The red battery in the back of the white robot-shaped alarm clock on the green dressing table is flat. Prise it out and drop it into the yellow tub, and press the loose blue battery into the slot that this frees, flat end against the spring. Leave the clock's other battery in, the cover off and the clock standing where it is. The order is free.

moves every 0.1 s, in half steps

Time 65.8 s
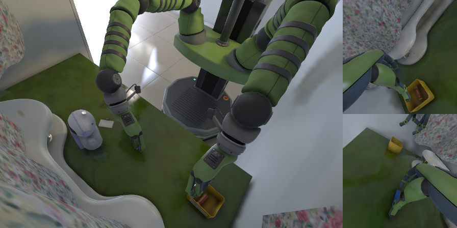C555 R480656324505600491555490417042t515500645i515580644m507534580e471579439 L536625279517596479576501565035t516495646i515424644m506466580e596533379

R501500502
hold
R501498502
Rt500503500i500497500
Rt500508501i500492500
Rt500512501i500488500
Rt499512501i500488500
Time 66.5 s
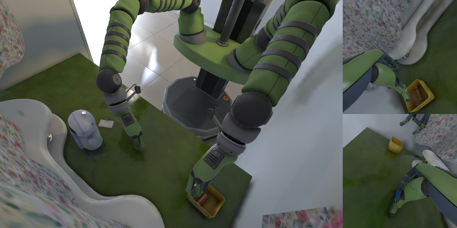C555 R481656324505600491555490417032t516506646i515573644m507534580e471579439 L536625279517596479576501565035t516495646i515424644m506466580e596533379

Rt499512501i500488500m500499501
Rt498502500i500498499m500499500
Rt499504501i501497498m500499498
Rt499505501i501496498m500500496
Rt499510501i501492498m500500496
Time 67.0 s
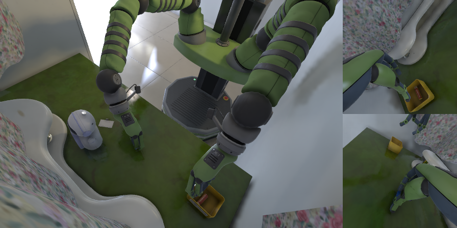C555 R481656324505600491555490417026t516511647i515568643m506535579e471579439 L536625279517596479576501565035t516495646i515424644m506466580e596533379

Rt499510501i500490498m500500496
Rt499511501i500489498m501500496
Ri501488497m501500496
Rt500511501m500500496
Ri501489497m500500496
